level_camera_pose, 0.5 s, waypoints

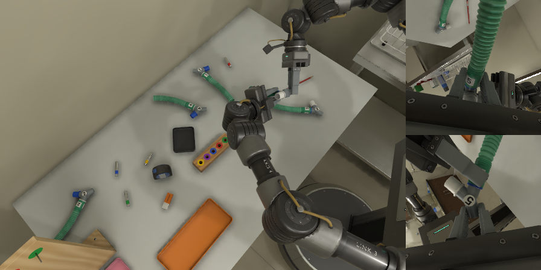R 283 779 510, 1 59 -80, -4 80 59, 19. L 230 803 509, 69 39 61, -28 -63 72, 26. Base. Camera 1076, -1 91 41, 100 1 0
R571695378501559420496580559019 L558701377569539561472437572026 B500500500

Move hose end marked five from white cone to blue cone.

R569696378499561421497579561000 L555703378572541556475440576000
